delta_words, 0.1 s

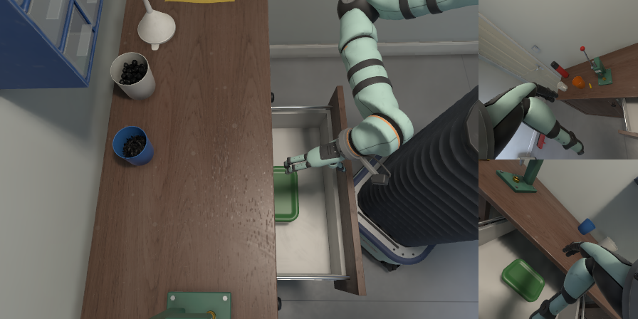R 149 719 209, 1 100 -6, -100 1 1, 81, tips 13 -24 96, 18 102 96, 4 102 97. L 290 279 -50, 0 100 0, 71 0 70, 81, tips 13 10 103, 18 -89 104, 3 -90 105. Camera 1590, -3 95 31, 100 4 0

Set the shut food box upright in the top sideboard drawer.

done
